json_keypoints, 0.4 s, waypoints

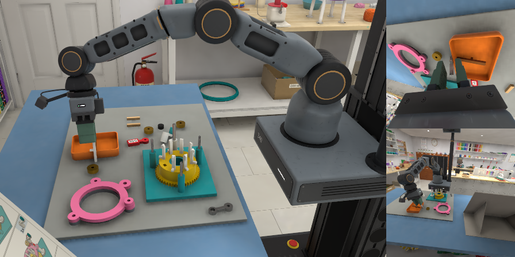R 652 -8 74, -4 32 -95, 5 -95 -32, 22. Base. Camera 529 799 573, -15 -84 -52, -99 16 3
{"arm": {"points": [656.4, -46.3, 187.7, 651.0, 11.3, 80.5, 653.0, -28.2, 67.3]}, "base": [0.0, 0.0, 0.000]}

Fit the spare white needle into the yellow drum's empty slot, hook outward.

{"arm": {"points": [656.3, -46.5, 187.8, 651.4, 0.7, 77.1, 652.4, -18.2, 70.8]}}
